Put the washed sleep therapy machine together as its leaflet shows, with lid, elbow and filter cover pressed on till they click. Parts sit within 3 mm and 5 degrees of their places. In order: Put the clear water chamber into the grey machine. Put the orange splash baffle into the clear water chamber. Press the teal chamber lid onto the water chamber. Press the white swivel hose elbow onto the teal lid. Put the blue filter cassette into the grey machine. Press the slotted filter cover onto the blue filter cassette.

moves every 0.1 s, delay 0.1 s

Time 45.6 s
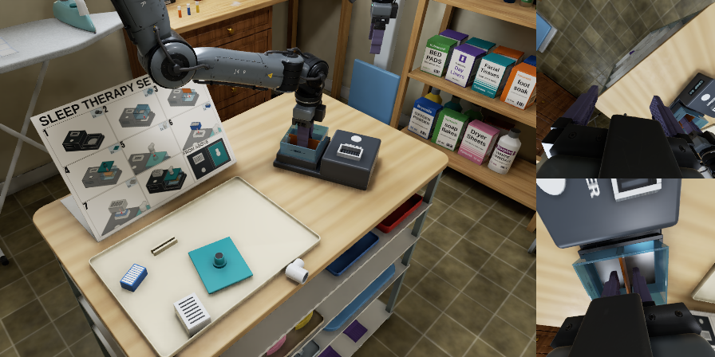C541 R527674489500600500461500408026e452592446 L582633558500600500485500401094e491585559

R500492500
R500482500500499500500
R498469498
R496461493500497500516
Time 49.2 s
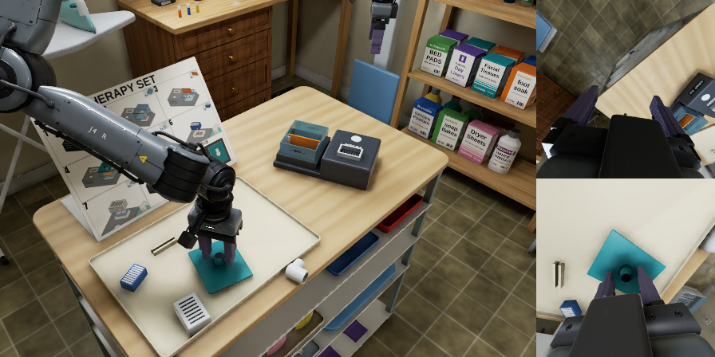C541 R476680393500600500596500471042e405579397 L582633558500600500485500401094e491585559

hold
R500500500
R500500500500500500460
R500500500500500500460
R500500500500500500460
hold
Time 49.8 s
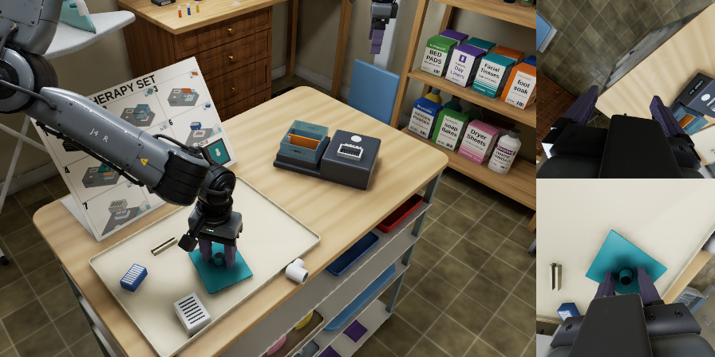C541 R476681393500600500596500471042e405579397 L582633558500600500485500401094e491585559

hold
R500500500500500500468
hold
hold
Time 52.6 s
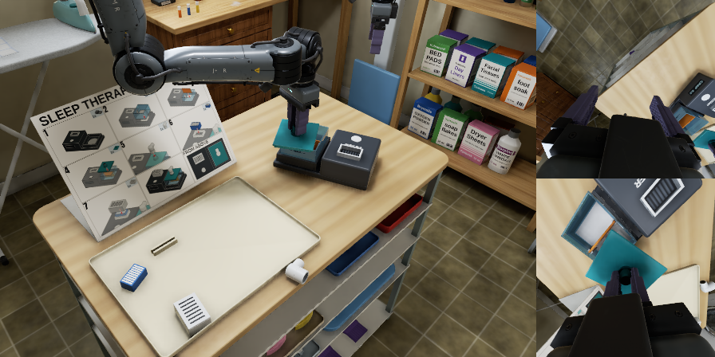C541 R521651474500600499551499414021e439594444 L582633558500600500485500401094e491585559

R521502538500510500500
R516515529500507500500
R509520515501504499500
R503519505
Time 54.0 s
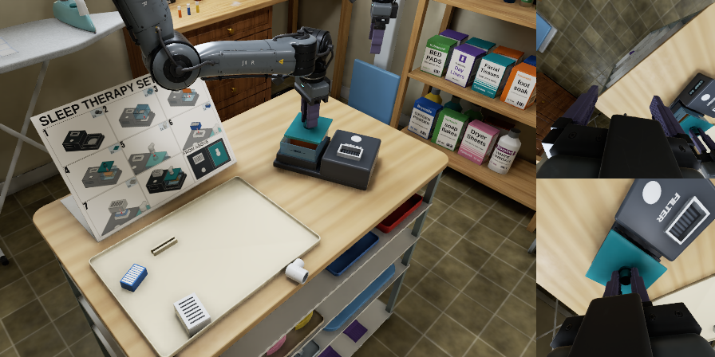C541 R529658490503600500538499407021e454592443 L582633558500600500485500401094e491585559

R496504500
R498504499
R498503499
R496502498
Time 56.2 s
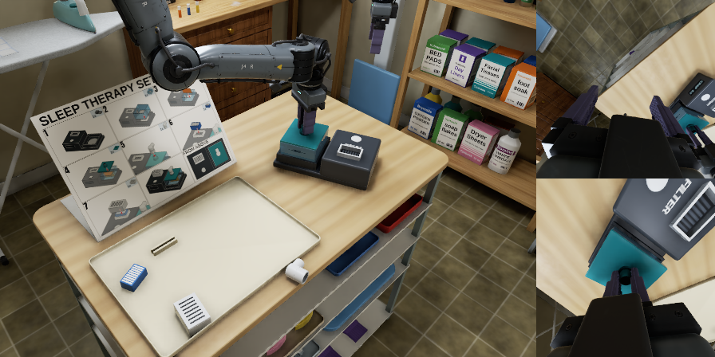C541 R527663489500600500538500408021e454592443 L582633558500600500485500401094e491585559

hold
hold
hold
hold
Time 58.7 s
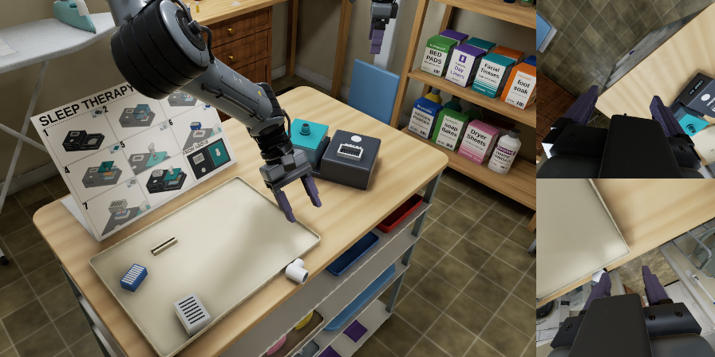C541 R521667411542583463583482553057e467558377 L582633558500600500485500401094e491585559

R494510455481478504500
R495509459482479504500e511491500
R497506469486485504500e502498500
R497504481491491503500e497502499
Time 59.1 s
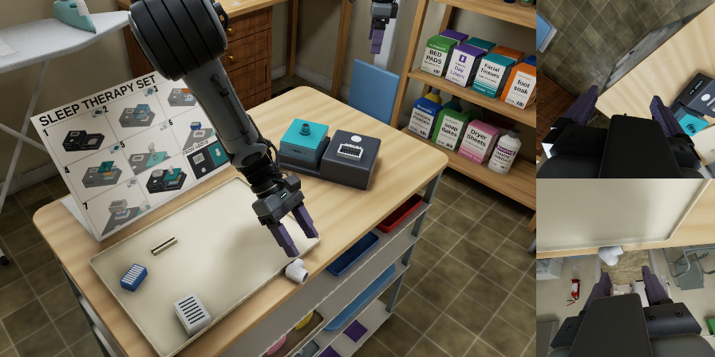C541 R520671392550574456561505579057e473551376 L582633558500600500485500401094e491585559

R499502491495496501500e498502500
hold
R500500501500500500500
hold
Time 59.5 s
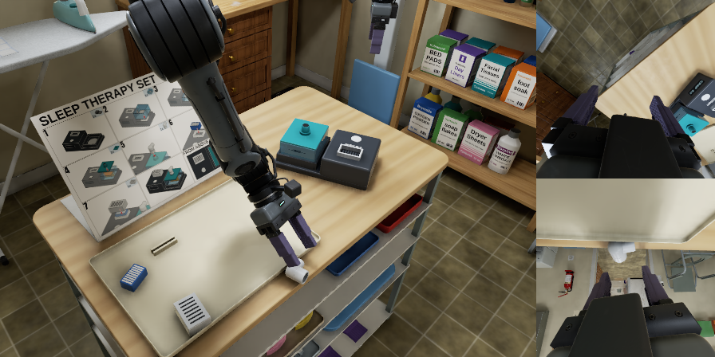C541 R519671388552572454557511582057e473551376 L582633558500600500485500401094e491585559

hold
hold
R499506499
R499512499501500500500e496510504
R499516499e492514505
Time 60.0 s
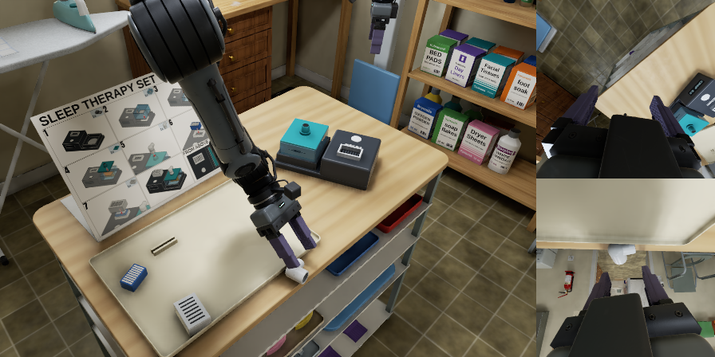C541 R519673388552573455557511582057e473552376 L582633558500600500485500401094e491585559

R498519498501500499500e491516507
R499517498e493515507
R499513499501500499500e494511505
R500506499
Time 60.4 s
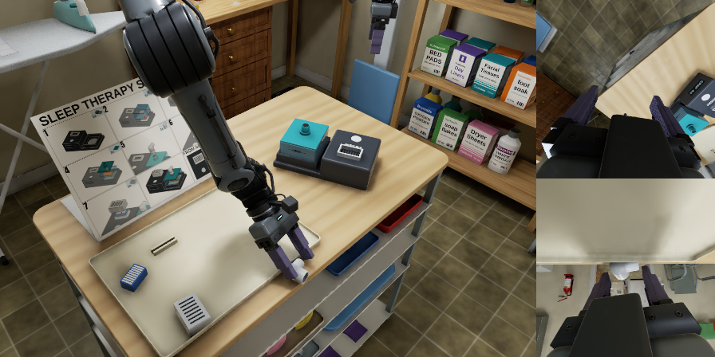C541 R519681388552573456557509582057e469559379 L582633558500600500485500401094e491585559

hold
R500500500
R500500500500500500460
R499501500500500500460
R499501500500500500460
hold
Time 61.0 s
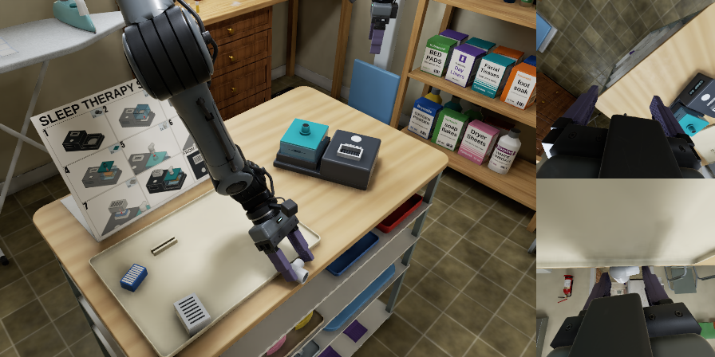C541 R519682387553573456557508582057e468560380 L582633558500600500485500401094e491585559

hold
R500500500500500501490
R500500500500500500490
R500500500500500500490
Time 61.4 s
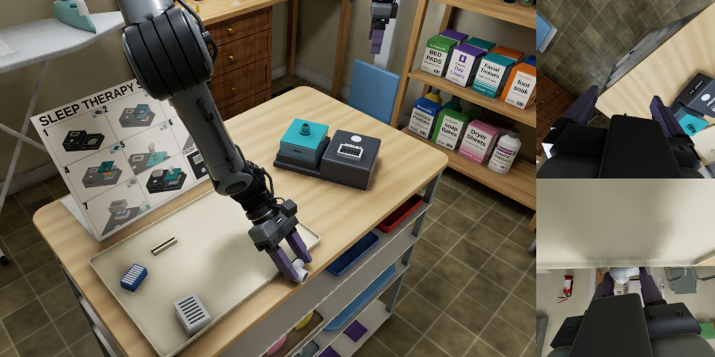C541 R518682388552573456557509582045e468560380 L582633558500600500485500401094e491585559

R500500500
hold
hold
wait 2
R500492500
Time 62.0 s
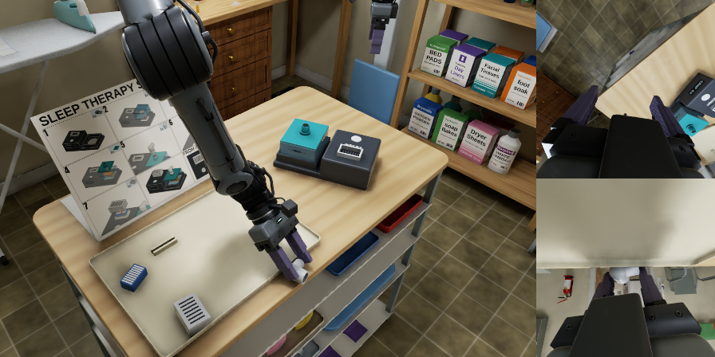C541 R518682388552573456557509582045e468560380 L582633558500600500485500401094e491585559

R500482501501501499500
R501472507504505497500
R502466515507509494500
R503474525512514489500
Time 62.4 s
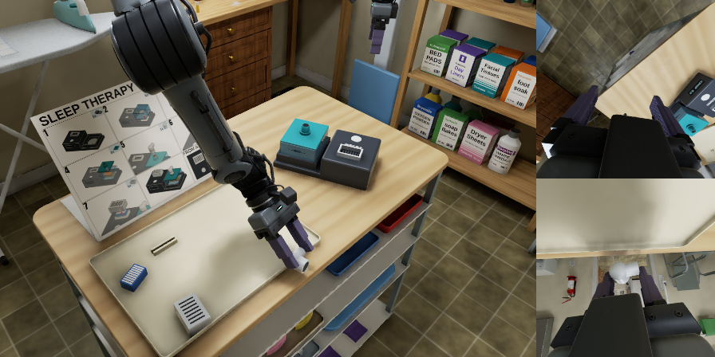C541 R518673390552573457561503579045e467555375 L582633558500600500485500401094e491585559

R502486532516519486500
R502492537517521485500
R503492537518521485500
R503492536518521485500
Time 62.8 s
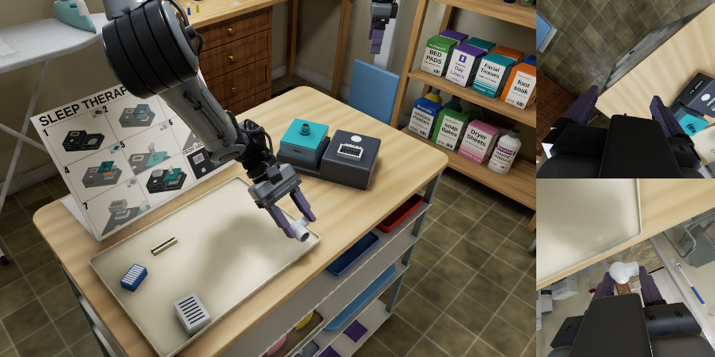C541 R520666404555572459578472555045e464557375 L582633558500600500485500401094e491585559

R503493535518521485500
R503493536518521485500
R502492536519521486500
R502492536519520486500
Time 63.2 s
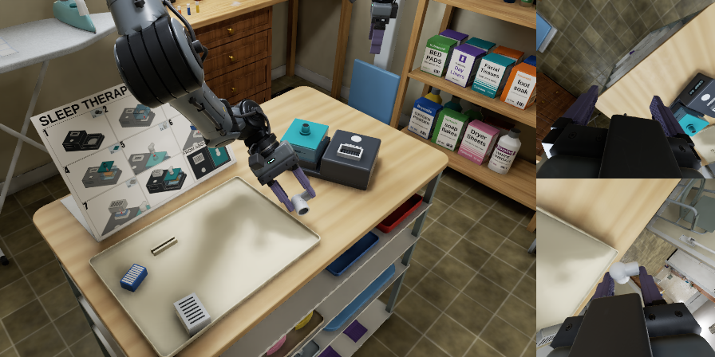C541 R521662420558571461581443516045e465564381 L582633558500600500485500401094e491585559

R503493535519520486500
R503493535519520487500e512513524
R502492535519520487500e513512526
R503491536519520487500
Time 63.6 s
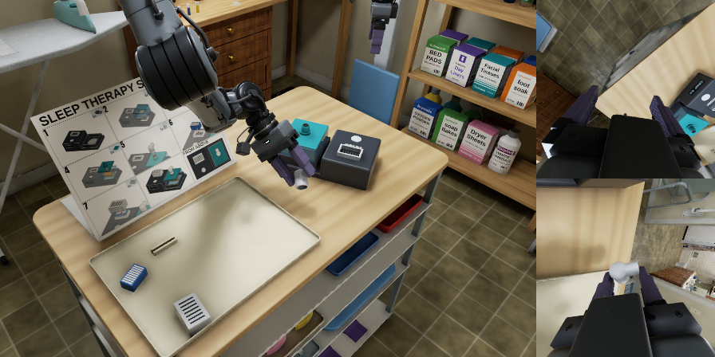C541 R522659436561570463565429472045e468570390 L582633558500600500485500401094e491585559

R502493536520520487500
R503493535520520487500e515510533
R503492535520520488500e523503534
R504491536520520488500e527498534
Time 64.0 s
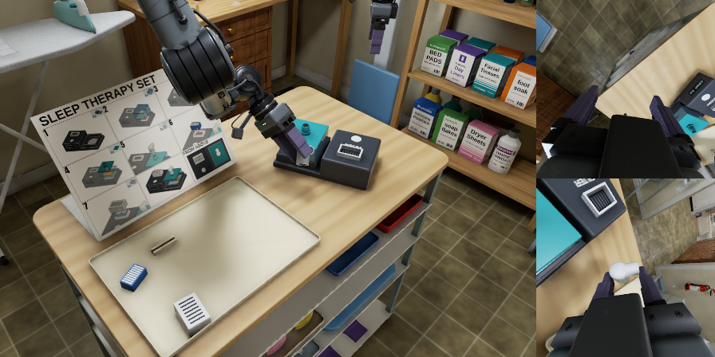C541 R522655452564569466536434434045e474576404 L582633558500600500485500401094e491585559

R503492535520520488500e526496534
R502492536521520489500e522495532
R502492536521520489500e518495530
R503492535521520489500e514495529
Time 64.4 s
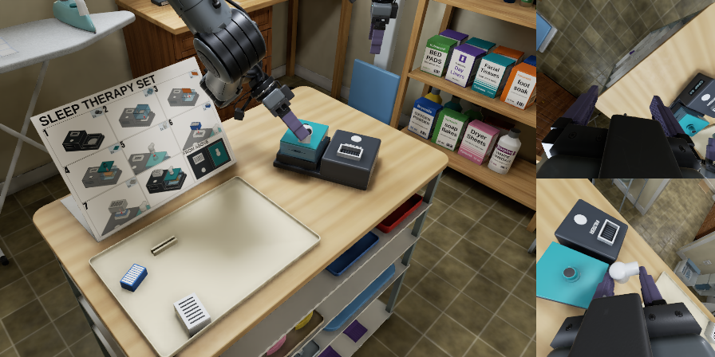C541 R524652468566568468501457410045e485574419 L582633558500600500485500401094e491585559

R503492535522519489500e509496527
R501495534522519489500e503501524
R502499531520517490500e498504520
R501507520512511494500e490510509
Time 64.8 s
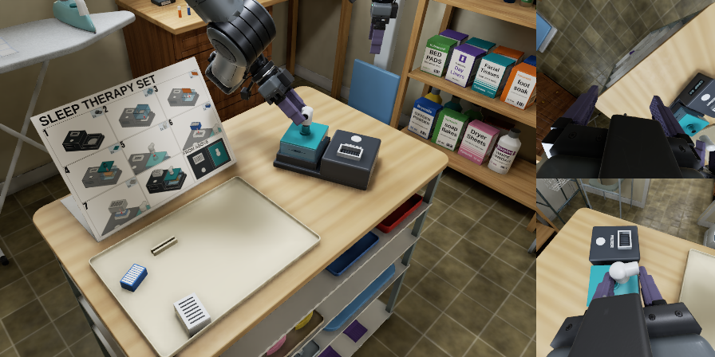C541 R525649484568567470468490406045e489573431 L582633558500600500485500401094e491585559

R500513509505504498500e486512500
R500509502
R500503499501500500500
hold
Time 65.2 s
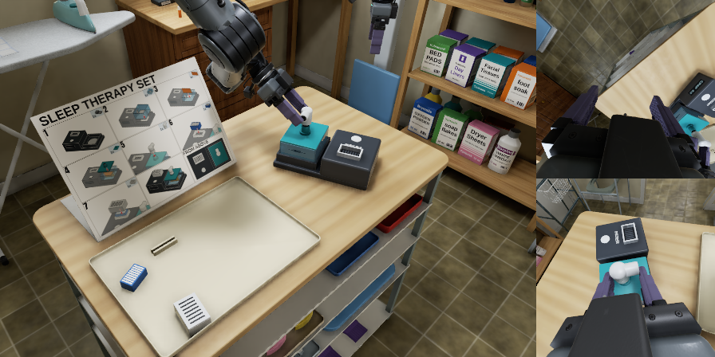C541 R525653488568567471461499408045e485577434 L582633558500600500485500401094e491585559

hold
R500501500
R500503500
R499504500
R499505500
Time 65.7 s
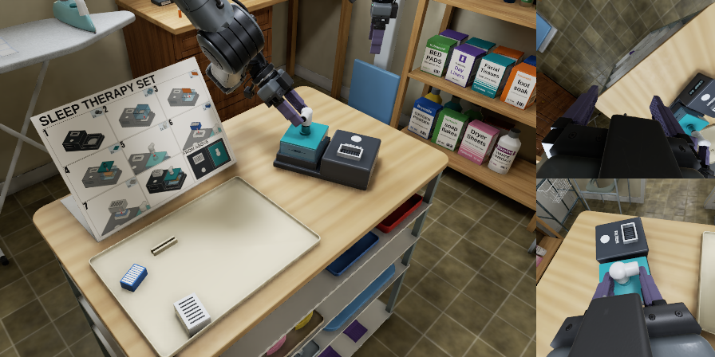C541 R525653487568567471461499408045e484578433 L582633558500600500485500401094e491585559

R500506500
R500506500
R500505500
R500505500
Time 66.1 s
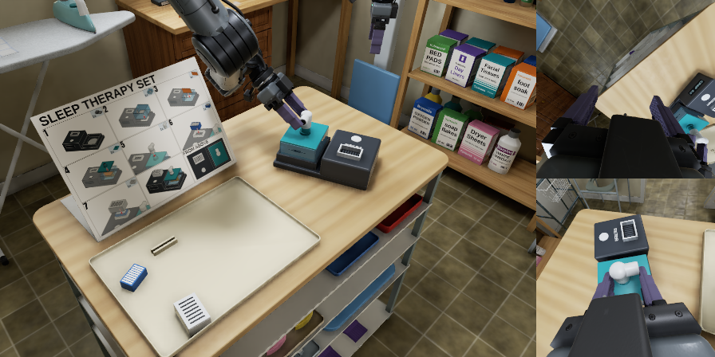C541 R525656488568567471461499408045e481579434 L582633558500600500485500401094e491585559

R500506500
R500505500
hold
hold
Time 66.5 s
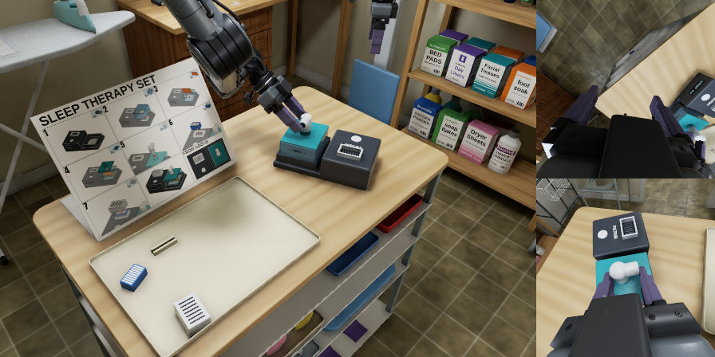C541 R525658488568567471461499408045e479581434 L582633558500600500485500401094e491585559

R500503500
R500507500
R499508500
R499510500
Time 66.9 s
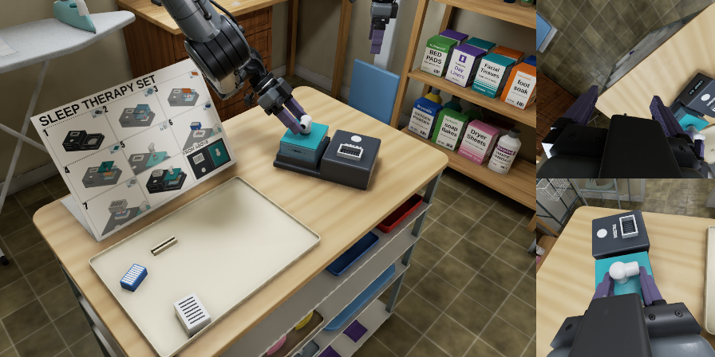C541 R525659488569566471461500408045e478582434 L582633558500600500485500401094e491585559

R499510500
hold
R499505500
R499501500
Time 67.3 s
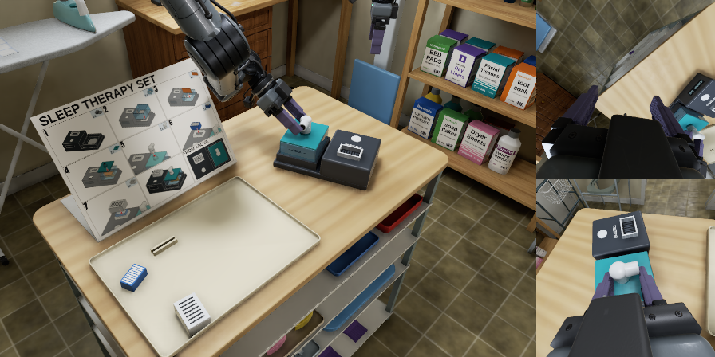C541 R525660488570565471461500408046e478582435 L582633558500600500485500401094e491585559

R499500500
R500500500500500501500
hold
hold
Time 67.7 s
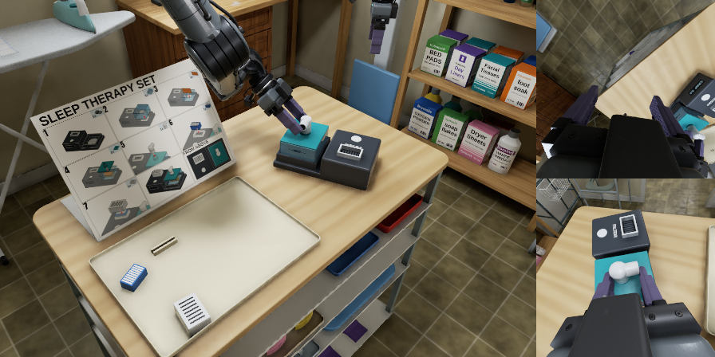C541 R525659488569566471461500408045e478582434 L582633558500600500485500401094e491585559

R500500500500500500511
hold
hold
hold
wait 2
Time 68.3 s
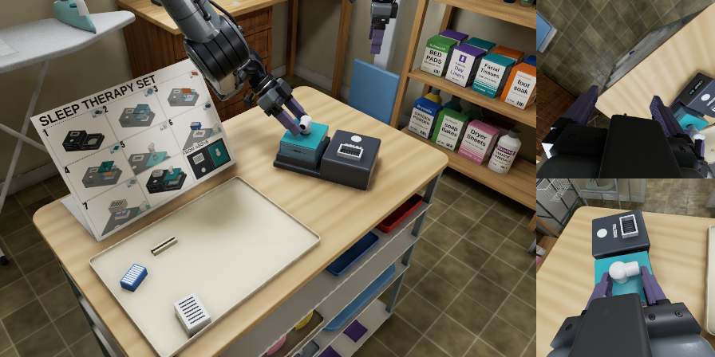C541 R525659488569566471461500408057e478582434 L582633558500600500485500401094e491585559

hold
hold
R500491500
R500481501
R500467500e536472497
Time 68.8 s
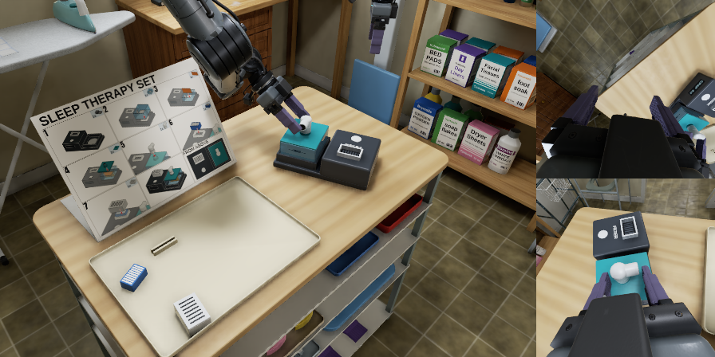C541 R525657488569566471461500408056e479581434 L582633558500600500485500401094e491585559

R499456499500500501500e547459492
R497450494e543456485
R491451489500501503500e532460478
R484457480501501505500e518468468
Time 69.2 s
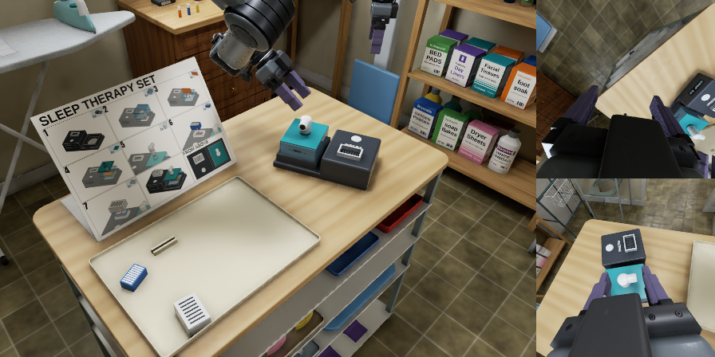C541 R523637486568567472462500408056e497565430 L582633558500600500485500401094e491585559

R477466473502501506509e506477457
R470481466503501507500e493488449
R467496462504500508500e481496446
R465509461504500508500e471501446
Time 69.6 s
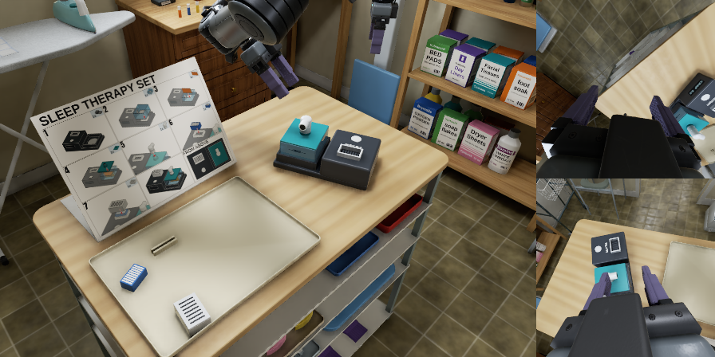C541 R512625473561575474461500408056e500555413 L582633558500600500485500401094e491585559

R466517462503500508500e465503448
R466521463503500508500e465499454
R466522463503500508500e470493461
R467522463504500508500e471490465
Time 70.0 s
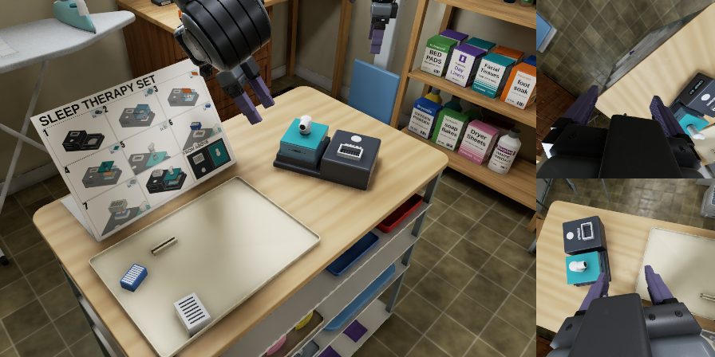C541 R497633456551583478462500408065e487554390 L582633558500600500485500401094e491585559

R467522463504500508500e469489466
R467521462503500508500e463491467
R466521463503500508500e451492465
R466522464504500508500e435493466
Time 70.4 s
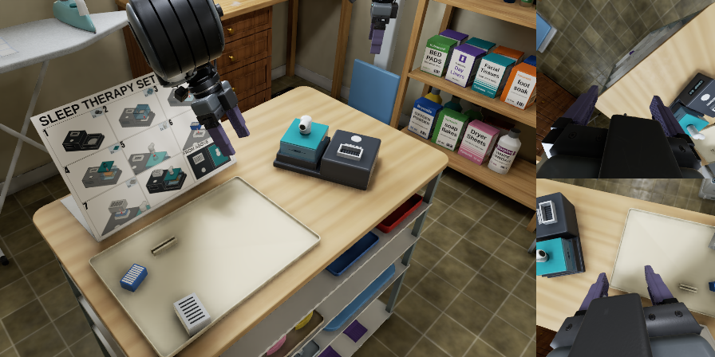C541 R482642439540590483462500408065e473550375 L582633558500600500485500401094e491585559

R467522464503500508500e428489469
R467521462503500508500e437483477
R467520462504500508500e456477483
R467521463504500508500
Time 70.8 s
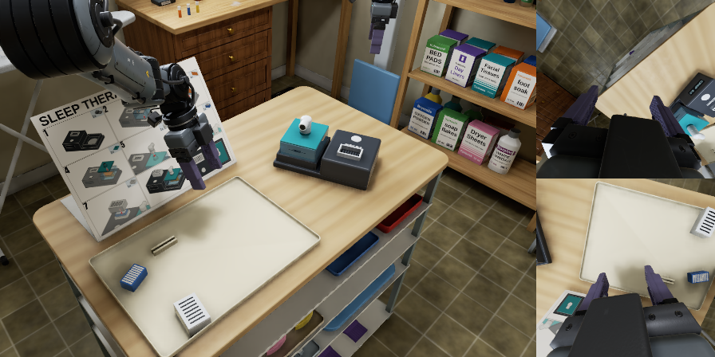C541 R467652423529595487462499408065e444545362 L582633558500600500485500401094e491585559

R467521463503500508500
R466521463503500508500
R466521463504500508500
R467520464504500508500
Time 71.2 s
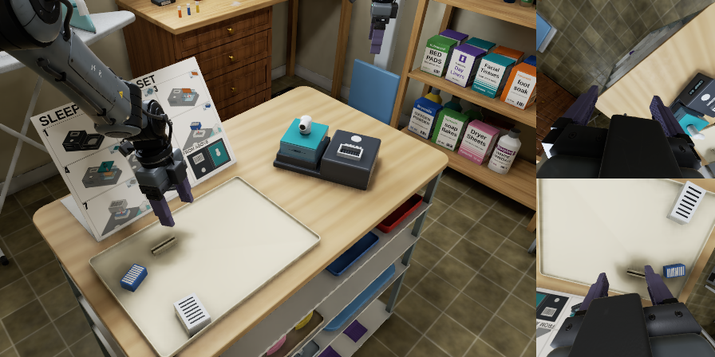C541 R452662406517598493462500408065e434536357 L582633558500600500485500401094e491585559

R467520464503500508500
R467520464503500508500
R469519467503500508500
R478514475502500506500
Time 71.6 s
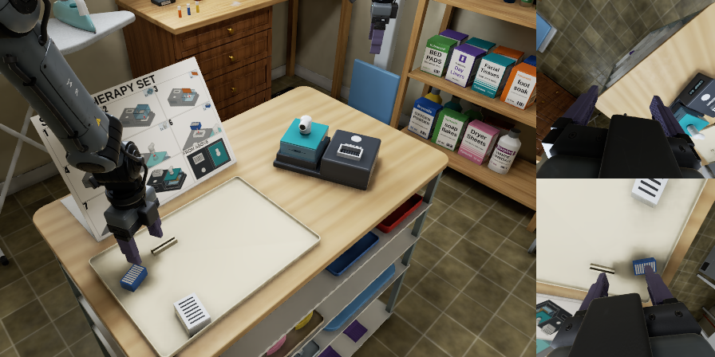C541 R438671390505600498462500408065e430532356 L582633558500600500485500401094e491585559

R486509484502500504500
R493504493
hold
hold
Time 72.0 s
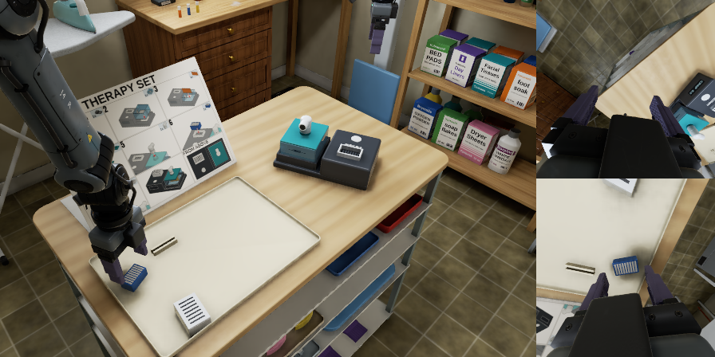C541 R432674384500600500462500408065e430533356 L582633558500600500485500401094e491585559

hold
R501508499
R501516499
R501518500
R500516500
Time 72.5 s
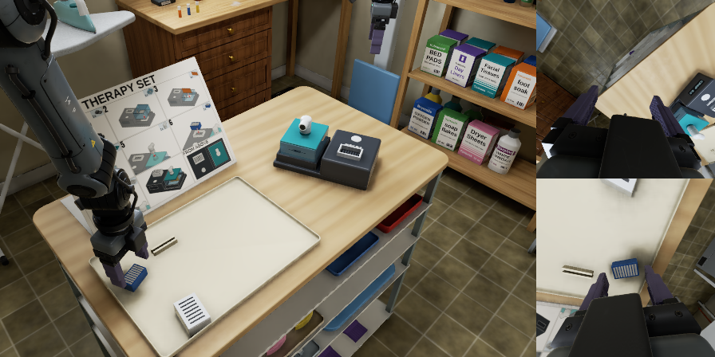C541 R433678383500600500462500408065e431536357 L582633558500600500485500401094e491585559

R500509499
hold
R500500500
R500500500499500500460
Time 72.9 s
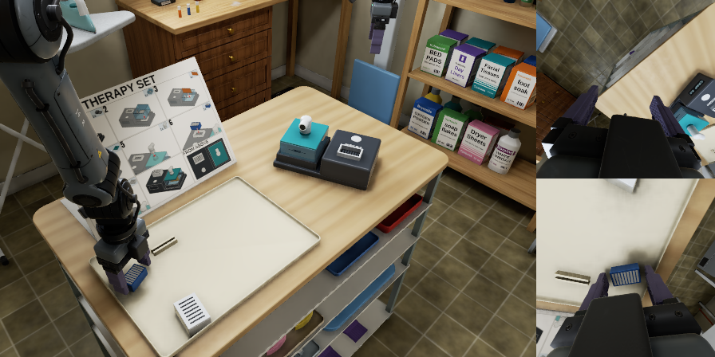C541 R433682383500600500462500408065e433540359 L582633558500600500485500401094e491585559

R500500500500500500460
R500501500500500500460
R500501500500500500460
R500500501500500500460
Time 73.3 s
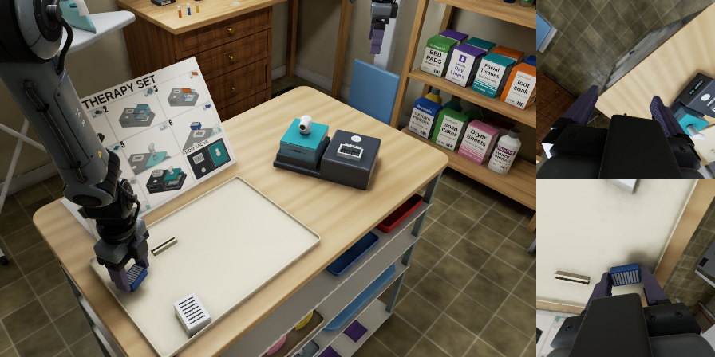C541 R432682383500600500462500408049e433540359 L582633558500600500485500401094e491585559

R500500500500500500490
R500500500500500500490
R500500500500500500490
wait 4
R500492500
R502484502500499500500
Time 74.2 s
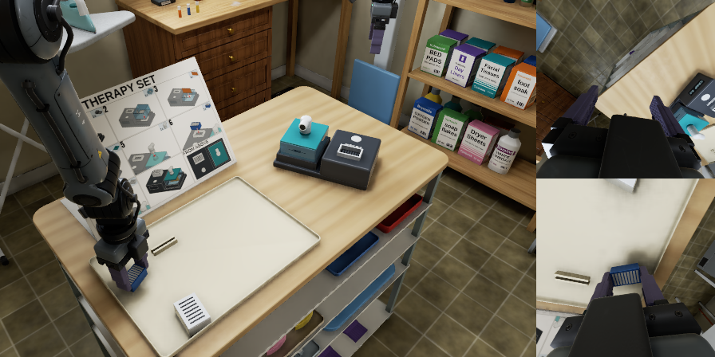C541 R432682384500600500462500408049e433540359 L582633558500600500485500401094e491585559

R514480509500495500500
R529481520500490500500e507490497
R538486527500486500500
R542491529500485500500
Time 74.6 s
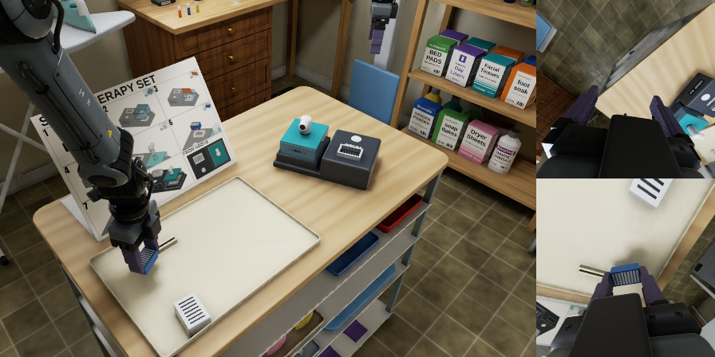C541 R441673389500600500472500404049e432534357 L582633558500600500485500401094e491585559

R542493531500485501500
R543493531500484501500
R543493530500484500500
R543493530500485500500e533512510
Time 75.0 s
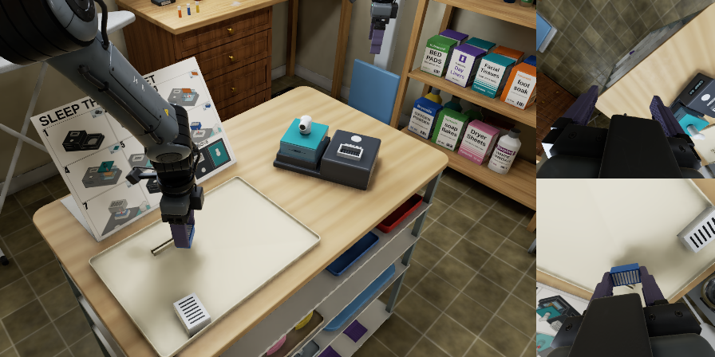C541 R460670403500600500496500400049e442538359 L582633558500600500485500401094e491585559

R543493531500485500500e537511512
R544492530500484500500e537511515
R543493530500484500500e537511517
R543493530500485500500e538510520
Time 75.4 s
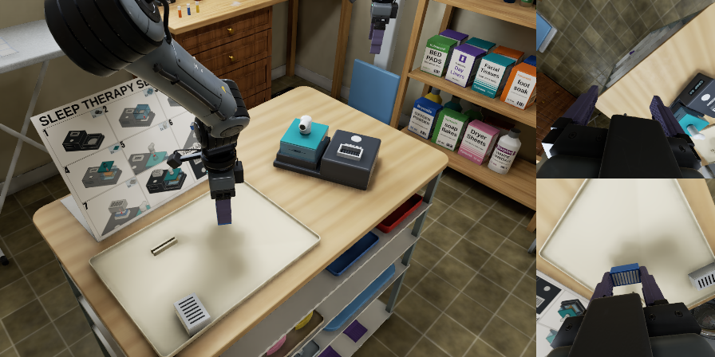C541 R480667417500600500521500402049e457543364 L582633558500600500485500401094e491585559

R542493530500485500500e539508523
R543492531500484500500
R543493531500484500500
R542493530499485500500
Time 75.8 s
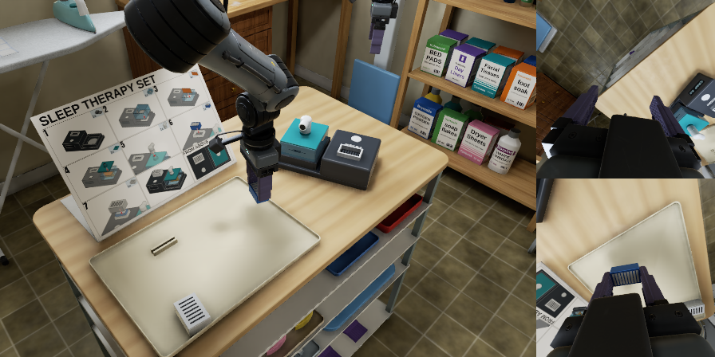C541 R499663431501600500544500410049e474547374 L582633558500600500485500401094e491585559

R543492530500485500500
R543492530500484500500
R543493530500484500500e533497535
R542493531500485500500e532495537
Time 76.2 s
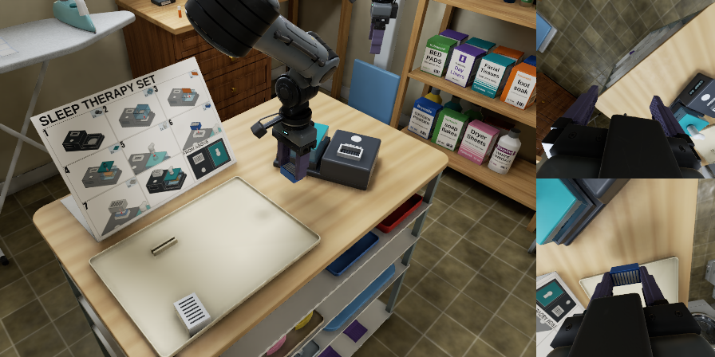C541 R518660444500600500564500423049e489548387 L582633558500600500485500401094e491585559

R543492530500485500500
R543492530500484500500
R543492531500484499500
R542493530500485499500
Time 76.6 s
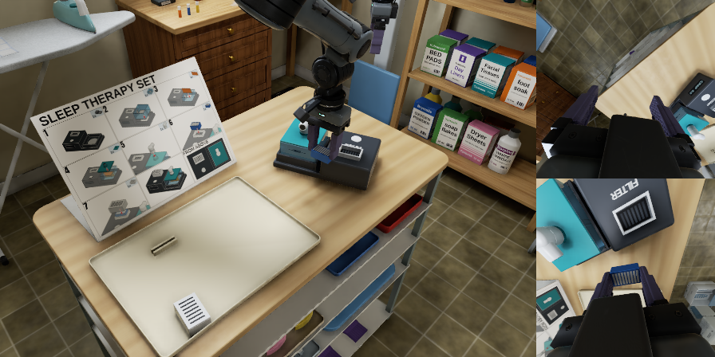C541 R537657458500600500581500441049e502546405 L582633558500600500485500401094e491585559

R542496529500485500500
R538499527500486500500
R524507517500491499500
R510513506
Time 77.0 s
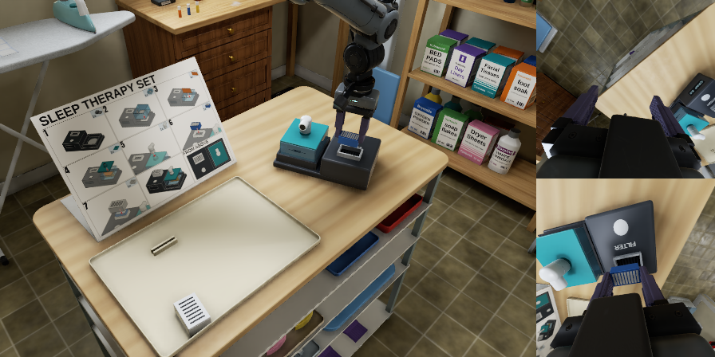C541 R554656471500600501592500460049e509545426 L582633558500600500485500401094e491585559

R502511500
hold
hold
hold
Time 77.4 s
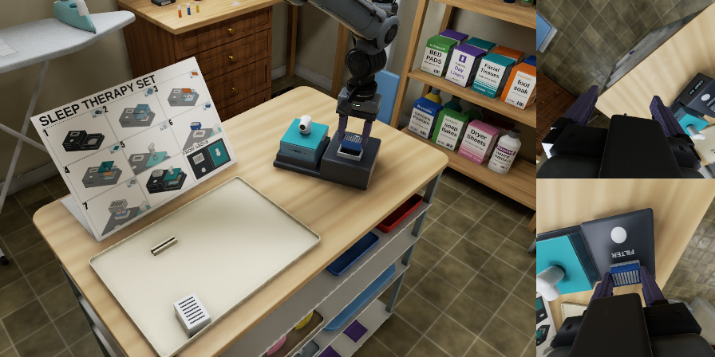C541 R556659471501600500592500461049e509547432 L582633558500600500485500401094e491585559

hold
R500500499502499497500
R499501497504499494500
R498501496505500494500e497497473
R498500497505501494500
